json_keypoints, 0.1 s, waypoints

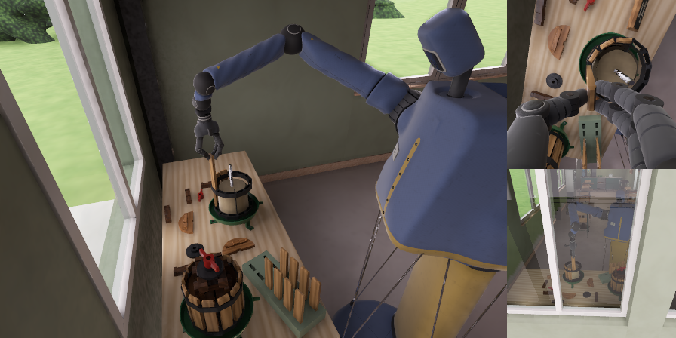R 898 -235 435, -2 -3 -100, -76 -65 4, 6, tips 0 -14 176, 15 13 178, -15 14 177. Base. Camera 471 882 1095, 17 -83 -54, -98 -18 -4
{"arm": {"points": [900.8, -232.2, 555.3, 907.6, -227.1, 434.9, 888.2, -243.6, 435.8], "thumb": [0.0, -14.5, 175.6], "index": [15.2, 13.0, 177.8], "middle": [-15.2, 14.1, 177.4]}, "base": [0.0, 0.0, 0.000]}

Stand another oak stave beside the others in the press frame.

{"arm": {"points": [904.7, -231.7, 491.5, 908.5, -227.5, 371.2, 893.4, -240.6, 372.0], "thumb": [0.0, 10.6, 163.3], "index": [15.2, -9.0, 167.7], "middle": [-15.2, -7.8, 167.5]}, "base": [0.0, 0.4, 0.000]}
